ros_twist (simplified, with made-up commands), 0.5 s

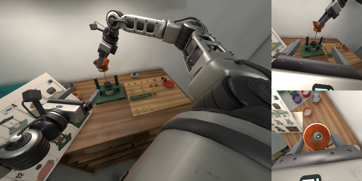R 564 -253 264, 37 34 -87, 67 -74 0, 85. L 431 -88 241, 63 -76 -17, -77 -64 0, 106. Base. Head -44 44. Camera 99 -57 501, 52 -50 -69, -70 -72 0

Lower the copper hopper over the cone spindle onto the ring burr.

right_twist: {linear: {x: 0.000, y: 0.002, z: -0.080}, angular: {x: -0.03, y: -0.02, z: 0.00}}
right_gripper: {position: 0.075}
left_twist: {linear: {x: 0.000, y: 0.000, z: 0.000}, angular: {x: 0.00, y: 0.00, z: 0.00}}
left_gripper: {position: 0.106}
cmd_vel: {linear: {x: 0.000, y: 0.000}, angular: {z: 0.000}}
head: {pan: 0.00, tilt: 0.00}
